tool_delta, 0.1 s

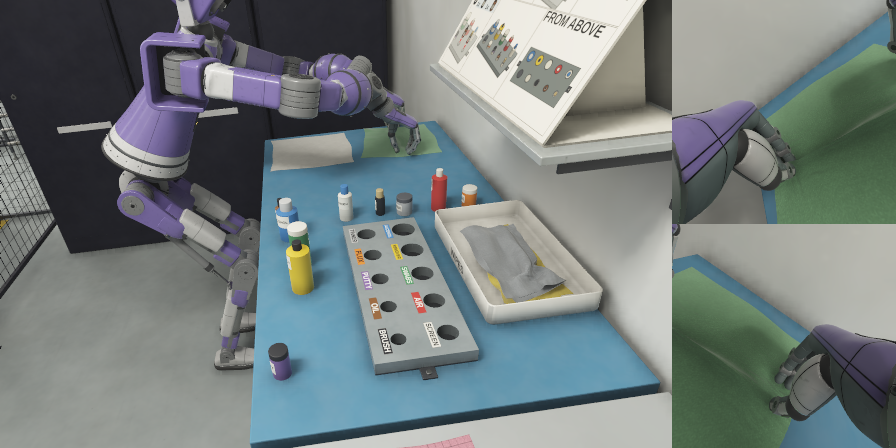R 161 582 1366, 1 100 0, 100 -1 7, 18, tips 14 26 124, 21 59 126, 4 59 125, -13 56 122. L 148 582 1557, 1 100 0, -100 1 -7, 0, tips 16 -38 123, 21 -51 125, 4 -50 124, -12 -48 122. Base. Camera 597, -4 52 85, 100 8 0

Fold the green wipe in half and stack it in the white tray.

R500501503500500500493t500501500i500493500m500495500r500494499 L500500505499500500501t502482493i498512495m501505498r500501500 B500500500
